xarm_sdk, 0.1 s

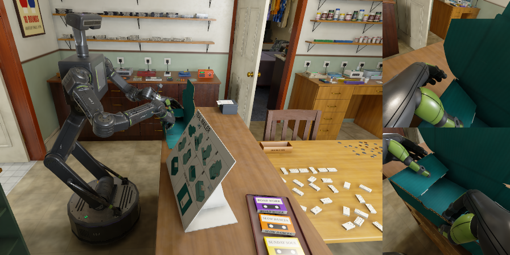R 469 -120 922, -30 43 -85, 90 42 -11, 0, tips 15 38 124, 21 52 125, 4 49 123, -12 45 120, -28 50 109. L 551 43 947, 64 -44 -64, -55 -83 2, 89, tips 15 5 124, 21 -99 125, 4 -100 125, -13 -100 122, -28 -100 105. Base. Camera 504 -1401 1538, 9 89 -44, 100 -8 3
right.set_servo_cartesian([468.6, -119.8, 922.1, -172.9, -30.9, 111.6])
right.set_gripper_position(0)
right.move_thumb(15.1, 37.9, 123.9)
right.move_index(21.0, 51.7, 125.2)
right.move_middle(3.9, 49.3, 123.4)
right.move_ring(-11.9, 44.7, 120.2)
right.move_little(-27.7, 50.0, 109.5)
left.set_servo_cartesian([551.1, 43.1, 947.0, 177.8, -50.5, -31.8])
left.set_gripper_position(791)
left.move_thumb(14.7, 4.9, 124.5)
left.move_index(20.6, -98.9, 125.5)
left.move_middle(3.9, -100.0, 125.2)
left.move_ring(-12.7, -99.8, 121.6)
left.move_little(-27.6, -99.6, 104.8)
base.move(0.0, 0.0, 0.0)

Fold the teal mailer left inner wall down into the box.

right.set_servo_cartesian([468.0, -120.1, 916.8, -172.6, -30.7, 111.6])
right.move_thumb(12.2, 70.5, 107.9)
right.move_index(18.9, 28.4, 112.2)
right.move_middle(4.2, 47.4, 121.8)
right.move_ring(-11.6, 43.3, 119.4)
right.move_little(-27.6, 50.0, 109.5)
left.set_servo_cartesian([549.8, 42.4, 943.7, 181.6, -48.1, -31.5])
left.set_gripper_position(682)
left.move_thumb(14.9, -8.6, 125.5)
left.move_index(20.6, -94.5, 125.9)
left.move_middle(4.0, -98.1, 125.2)
left.move_ring(-12.7, -96.5, 121.6)
left.move_little(-27.6, -97.2, 106.2)
base.move(0.0, -0.1, 0.0)
